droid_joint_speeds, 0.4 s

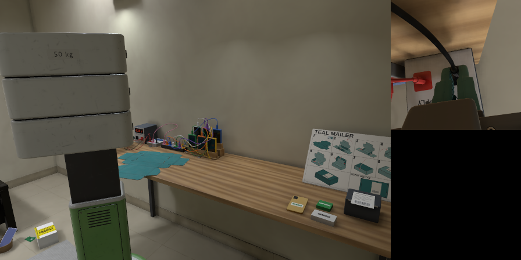R joints -23 66 91 50 -109 -32 -130, 1028 -214 58, 44 -62 -64, 82 58 0, 10. Torso joints 401. Base. Camera -1078 -88 626, 92 -30 -25, -31 -95 -3

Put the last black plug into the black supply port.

[0.10, 0.00, -0.04, -0.10, -0.02, 0.00, 0.03, 1.00, 0.000, 0.000, 0.000, 0.000]
